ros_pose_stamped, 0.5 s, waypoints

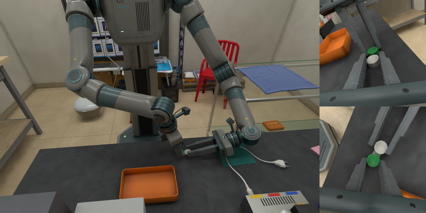R 588 140 19, -6 25 -97, 97 23 0, 30. L 590 191 20, -5 -95 -30, -97 12 -21, 31. Base. Camera 1064 23 630, -80 7 -60, 11 99 -3
right_pose: {position: {x: 0.5883, y: 0.1396, z: 0.0190}, orientation: {x: -0.615, y: -0.778, z: -0.079, w: 0.100}}
right_gripper: {position: 0.0302}
left_pose: {position: {x: 0.5897, y: 0.1909, z: 0.0200}, orientation: {x: 0.486, y: -0.642, z: 0.452, w: 0.384}}
left_gripper: {position: 0.0308}
base: {forward: 0.0000, left: 0.0000, turn_left: 0.000}

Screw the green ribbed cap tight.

right_pose: {position: {x: 0.5796, y: 0.1417, z: 0.0188}, orientation: {x: -0.889, y: -0.439, z: -0.116, w: 0.058}}
right_gripper: {position: 0.0273}
left_pose: {position: {x: 0.5895, y: 0.1913, z: 0.0197}, orientation: {x: 0.487, y: -0.642, z: 0.452, w: 0.383}}
left_gripper: {position: 0.0211}
base: {forward: 0.0001, left: 0.0000, turn_left: 0.000}
